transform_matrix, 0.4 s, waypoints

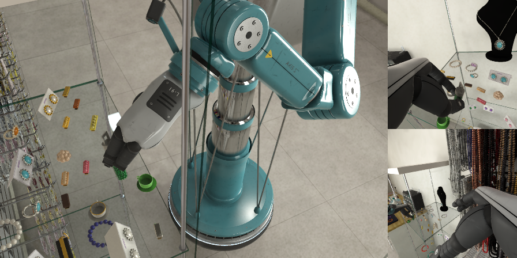R 434 -65 289, -21 76 -61, 90 39 18, 96, tips 15 -12 123, 21 106 124, 4 106 125. L 512 455 57, 41 -28 -87, -72 -68 -12, 4, tips 15 -33 124, 16 -58 125, 7 -44 67. Camera 574 788 465, -32 -59 -74, -90 44 3
right matrix: -0.380 0.901 -0.207 0.434 0.512 0.392 0.765 -0.065 0.770 0.185 -0.610 0.289; gripper: 0.096; thumb: 0.015 -0.012 0.123; index: 0.021 0.106 0.124; middle: 0.004 0.106 0.125
left matrix: 0.560 -0.718 0.413 0.512 -0.674 -0.685 -0.277 0.455 0.482 -0.123 -0.868 0.057; gripper: 0.004; thumb: 0.015 -0.033 0.124; index: 0.016 -0.058 0.125; middle: 0.007 -0.044 0.067

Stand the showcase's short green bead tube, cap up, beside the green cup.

left matrix: 0.565 -0.609 0.556 0.515 -0.461 -0.792 -0.400 0.471 0.684 -0.031 -0.728 0.059; gripper: 0.000; thumb: 0.016 -0.037 0.123; index: 0.016 -0.055 0.124
